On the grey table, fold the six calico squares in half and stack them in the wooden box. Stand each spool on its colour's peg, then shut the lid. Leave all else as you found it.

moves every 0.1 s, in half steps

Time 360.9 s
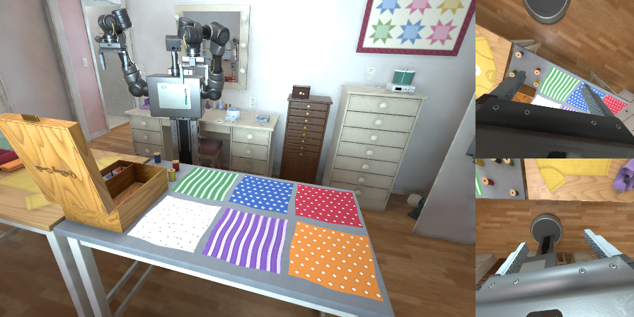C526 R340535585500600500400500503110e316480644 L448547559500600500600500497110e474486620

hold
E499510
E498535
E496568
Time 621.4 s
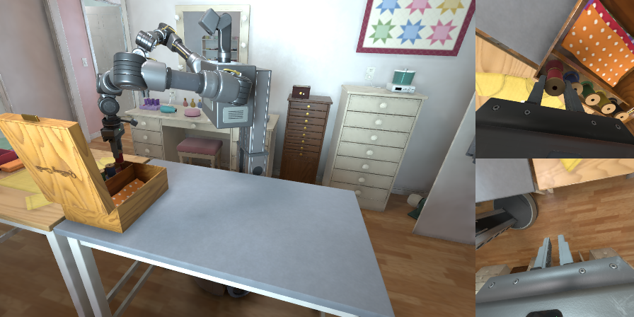C526 R372571591500600500402500521015e392488649 L374614483500600500508500400035e417524445

hold
L502500501
hold
L500502500
L500506500
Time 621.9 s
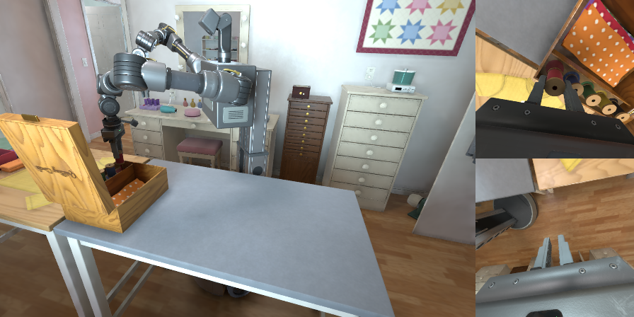C526 R372571591500600500402500521015e392488649 L374614483500600500507500400035e417524445

L500510500
L500512500
L500512500
L503512499
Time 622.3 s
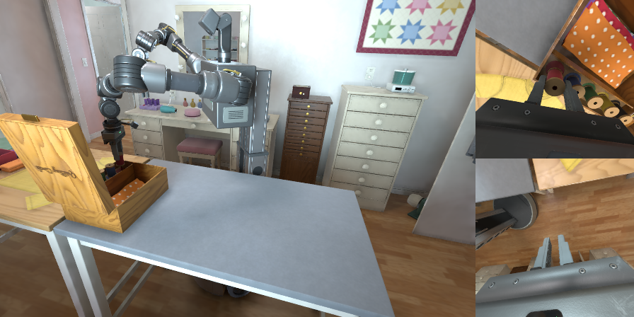C526 R372571591500600499402500521015e392488649 L374617483500600500507500400035e417525445

L503510499
L500510500
L500510500
L500512500
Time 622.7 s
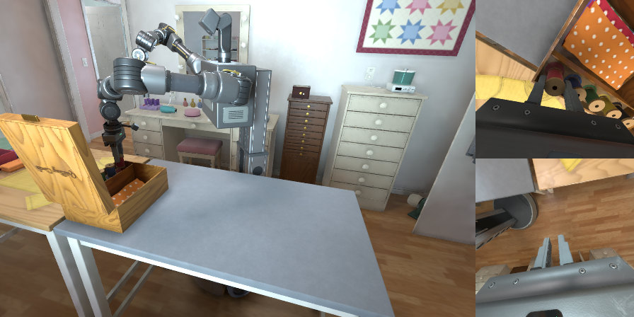C526 R372571591500600499402500521015e392488649 L374619483500600500507500400035e417527445

L500512500e499498502
L500510500e499498504
L500510500e496506505
L502510501
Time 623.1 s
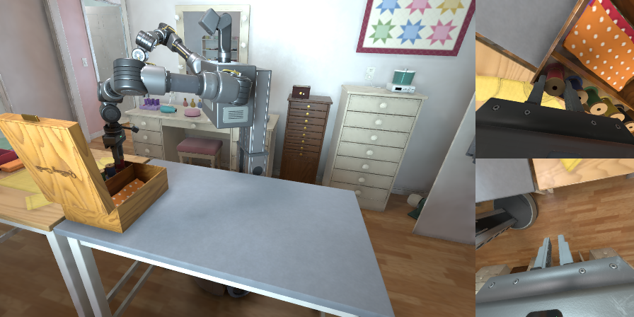C526 R372571591500600499402500521015e392488649 L374621483500600500507500400035e416528445

L500510500
L500512500
L500512500
L502512501
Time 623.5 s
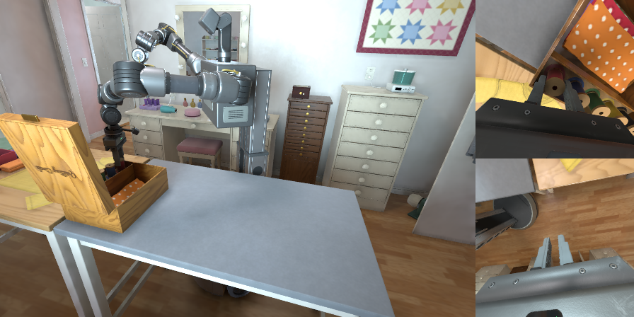C526 R372571591500600500402500521015e392488649 L374623483500600500507500400035e416529445

L500508500
L500500500
hold
hold
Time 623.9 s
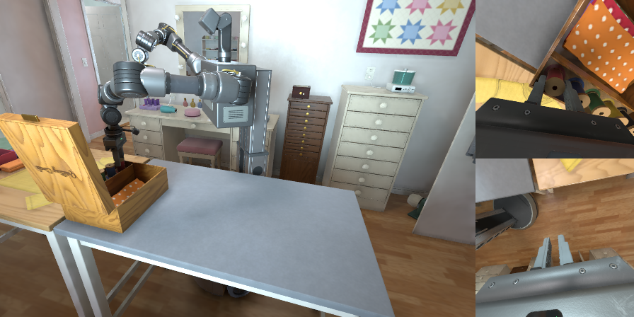C526 R372571591500600499402500521015e392488649 L374623483500600500507500400035e416530445

hold
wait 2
L500500500500500500510
hold
hold
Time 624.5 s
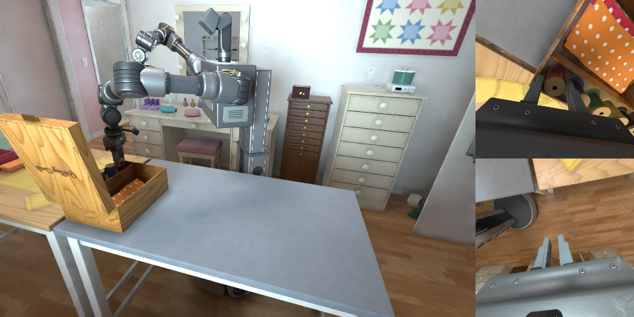C526 R372571591500600499402500521015e392488649 L374624483500600500507500400045e416530445

hold
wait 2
L500496500
L500482500
L500468500500498500500
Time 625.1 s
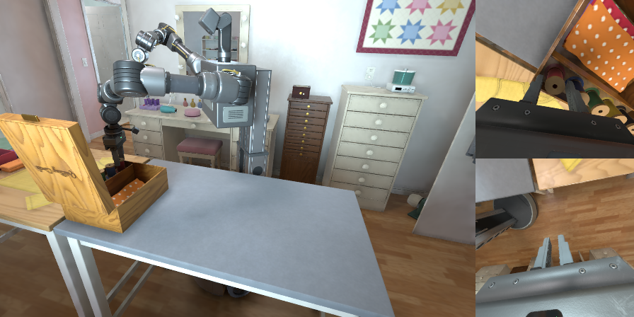C526 R372571591500600500402501521015e392488649 L374621483500600500508500400045e416529445

L503462499
L503466499
L500478500
hold
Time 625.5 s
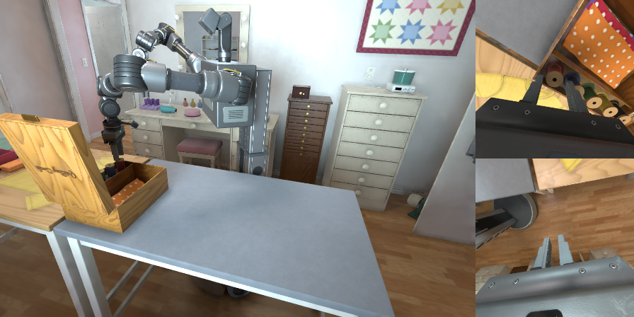C526 R373571591500600499402500521015e392488649 L374616483500600500508500400045e417525445

hold
L500500500
L502500501498500499493
L503488497500500500500
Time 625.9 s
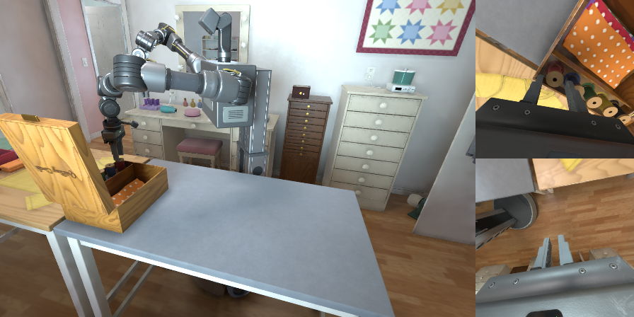C526 R372571591500600500402500521015e392488649 L374616483500600500508500400038e417525445

L505470491501502504500
L510446482502504507493
L517424474502504507500
L520410464503506509495e546432454
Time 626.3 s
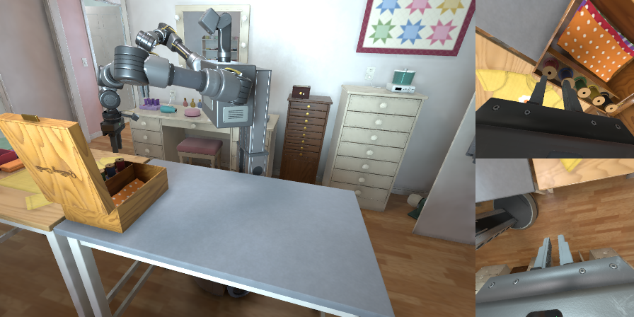C526 R372571591500600499402501521015e392488649 L377604479496600501506501400026e421519440

L520408458505508512500e560418450
L519410452504508514500e567426446
L519414447504506514500e570442444
L517416445505506512500e569454446
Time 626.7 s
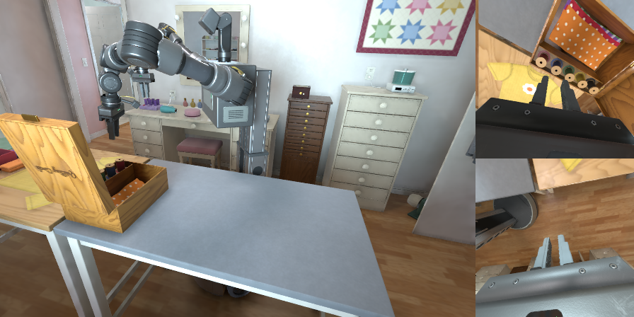C526 R372571591500600499402501521015e392488649 L380586469486599504501504400026e434505429

L517418440503506509500
L515418438503506509500
L515418440503506509500
L514420437503506511500e573460468
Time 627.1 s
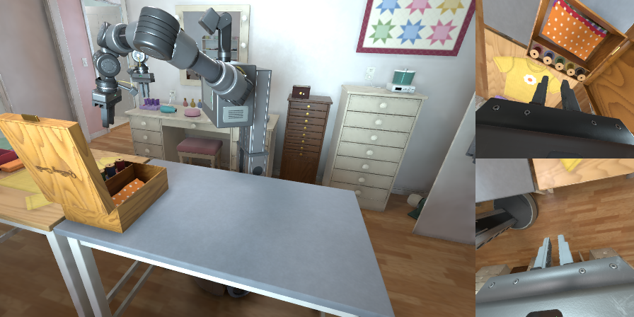C526 R372571591500600499402501521015e392488649 L384570457479598507496507400026e448498420

L510422434503506511500e575456475
L507426431505506512500e570468476
L502428427504506514500
L495432423504506514500
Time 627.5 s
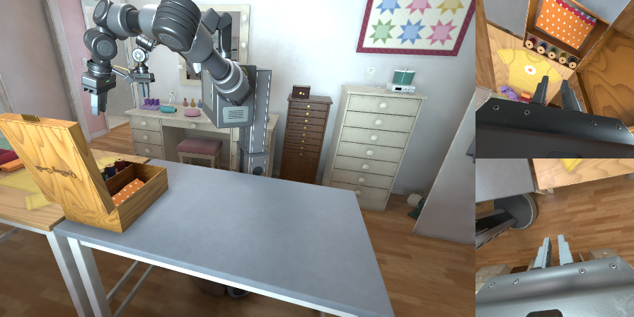C526 R373571591500600499402500521015e392488649 L385555443471595511491509401026e462491414

L492434420504506514500
L490438419504506514500
L490442417504506514500
L489444415503508516500
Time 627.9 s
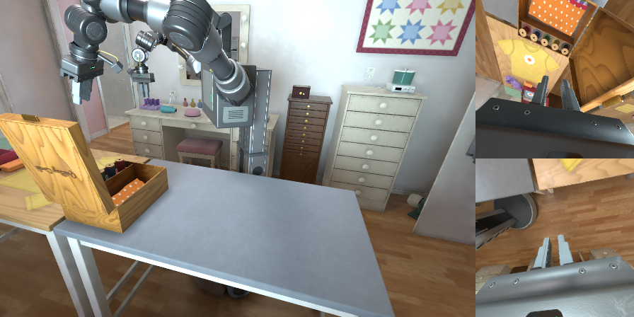C526 R372571591500600499402500521015e392488649 L383542427462591516485511402026e470491411

L488452410503508516500e523496493
L486466405503508516500e514500494
L483480402503508516500
L478496403503506516500
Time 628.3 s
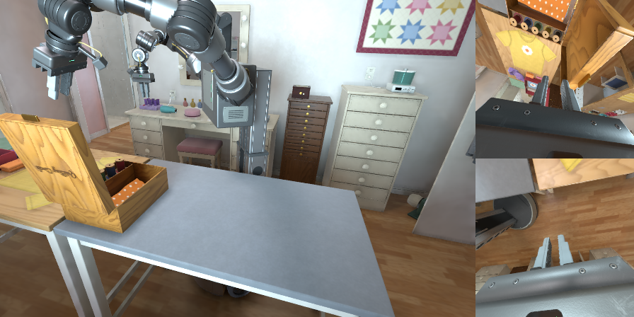C526 R373571591500600499402500521015e392488649 L380536408454586521478512403026e472491410

L472506403504506514500
L472514416503504511500
L476516438501504509500
L484514464500502506500
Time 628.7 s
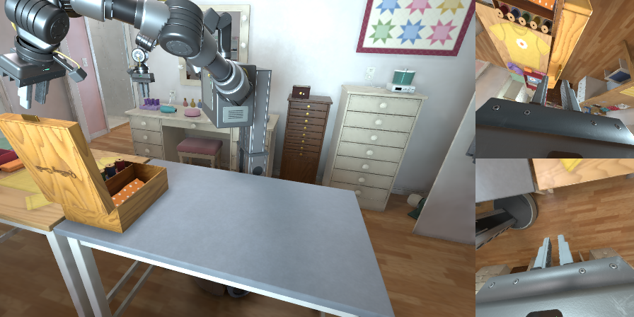C526 R372571591500600500402500521015e392488649 L375539392448582525474512404026e466494410

L493506483
hold
hold
hold
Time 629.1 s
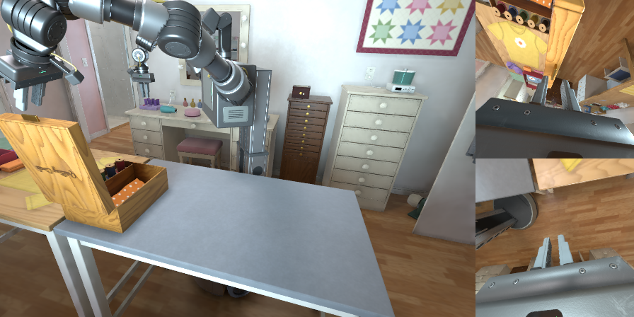C526 R373571591500600499402500521015e392488649 L375539391448582524474512404026e464495410

L499502502
L497504503
L494508505
L492508504
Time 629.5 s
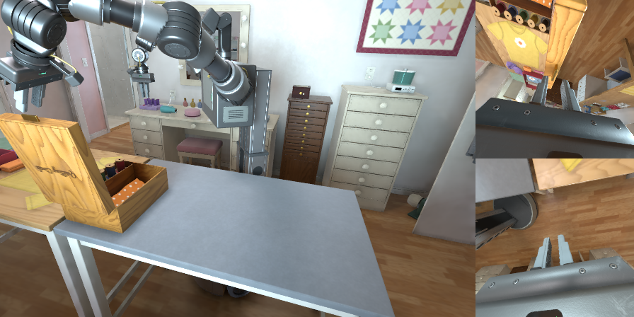C526 R372571591500600500402500521015e392488649 L374540392448582525474512404026e464496410

L492508504
L492508504
L494510505
L494510505
